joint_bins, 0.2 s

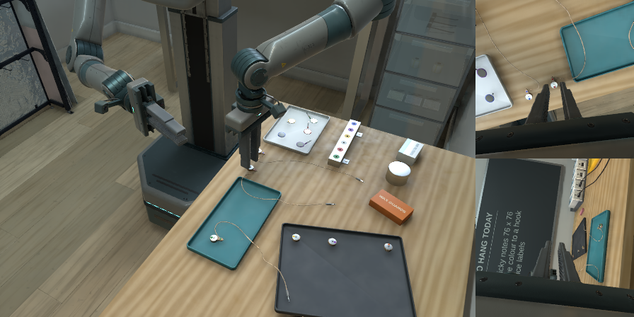R joints 39 -9 -60 80 48 -17 73, 589 394 174, 34 94 0, 0 0 -100, 16. L joints 74 81 -93 115 79 -74 117, 449 497 34, 0 0 -100, 99 -17 0, 24. Torso joints 709. Camera 1120 831 721, -65 -36 -67, -48 88 0

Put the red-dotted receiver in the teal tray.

128 128 128 128 128 128 128 31 128 128 128 128 128 128 128 47 128
